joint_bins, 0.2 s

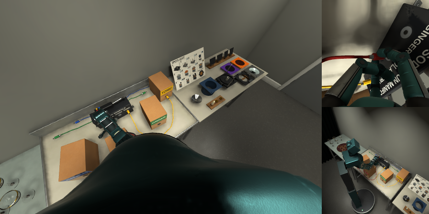R joints -37 28 62 4 -99 22, 492 284 903, 48 13 -87, 84 22 49, 24, tips 0 30 107, 11 7 151, -16 9 153. Torso joints 827. Base. Camera 97 -13 1706, 50 -11 -86, -20 -98 0

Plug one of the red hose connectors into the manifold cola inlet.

129 135 115 128 133 127 16 128 128 128 128 128 128 128 128 128 128 128 128 128
